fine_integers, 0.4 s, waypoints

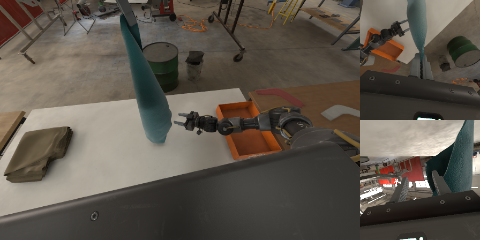R 521 -88 142, 57 75 -34, -80 60 0, 55. L 519 31 657, 19 -18 -96, 91 39 11, 3. Base. Head -12 58. Camera 118 -14 778, 52 -11 -85, -21 -98 0
52106,-8809,14209,-8778,17651,6109,5491,51856,3101,65692,15967,23920,-677,271,0,0,0,-2091,10107

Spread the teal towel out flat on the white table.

53978,-6481,13645,-8533,17665,5974,5491,51853,3084,65752,15936,23942,-674,37,-5,0,-2,-2070,10107
